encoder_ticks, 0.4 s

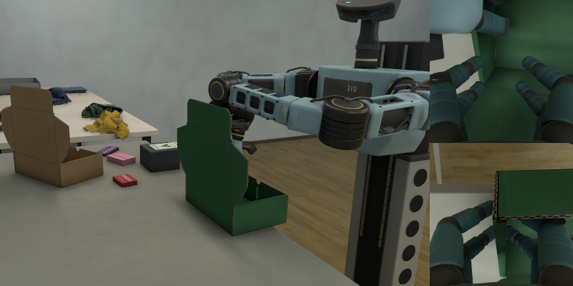R joints 88 44 -97 120 -111 77 163, 450 -113 820, 27 5 -96, -10 99 2, 4, tips 19 -11 129, 19 9 128, -19 10 128, -19 -11 129. L joints 84 10 -78 78 -96 85 161, 507 -59 892, 6 -24 -97, -8 97 -24, 46, tips 19 33 132, 19 -29 133, -19 -30 132, -19 28 133. Torso joints 597. Base. Camera 914 884 1210, -39 -89 -24, -92 40 2
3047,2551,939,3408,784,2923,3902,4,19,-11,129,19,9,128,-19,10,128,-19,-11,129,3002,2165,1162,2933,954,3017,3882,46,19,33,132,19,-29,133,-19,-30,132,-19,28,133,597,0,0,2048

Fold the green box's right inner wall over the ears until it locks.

3042,2530,942,3359,790,2912,3875,0,19,-4,126,19,-4,121,-19,-3,121,-19,2,123,3035,2230,1166,2806,1093,3242,3732,69,19,43,131,19,-42,131,-19,-42,131,-19,43,132,599,0,0,2048
